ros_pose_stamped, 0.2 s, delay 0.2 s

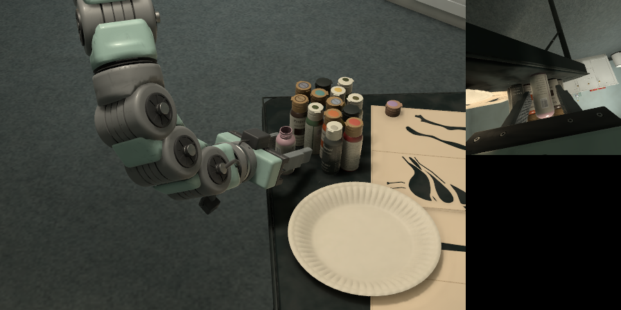R 440 -196 750, 58 69 -42, -77 64 0, 54. Camera 361 -993 1436, -2 75 -66, 100 0 -3
pose: {position: {x: 0.4405, y: -0.1957, z: 0.7504}, orientation: {x: -0.356, y: 0.764, z: 0.228, w: 0.487}}
gripper: {position: 0.0541}

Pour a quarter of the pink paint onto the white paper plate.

pose: {position: {x: 0.4412, y: -0.1955, z: 0.7504}, orientation: {x: -0.356, y: 0.765, z: 0.227, w: 0.487}}
gripper: {position: 0.0271}
